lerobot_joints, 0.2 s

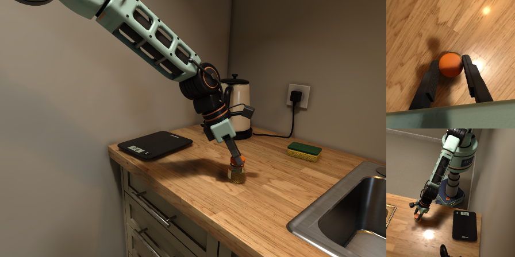R joints 48 67 -11 62 -16 29 -128, 453 -677 58, 0 -48 -87, -100 -1 0, 35. Torso joints 284. Camera -154 -587 338, 95 6 -31, 7 -100 3
{"j1.pos": 47.7, "j2.pos": 67.5, "j3.pos": -11.2, "j4.pos": 61.7, "j5.pos": -15.7, "j6.pos": 29.3, "j7.pos": -128.1, "grip.pos": 44, "t1.pos": 283.8}

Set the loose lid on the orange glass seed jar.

{"j1.pos": 44.8, "j2.pos": 71.4, "j3.pos": -16.1, "j4.pos": 55.2, "j5.pos": -12.7, "j6.pos": 37.9, "j7.pos": -116.2, "grip.pos": 33, "t1.pos": 283.5}
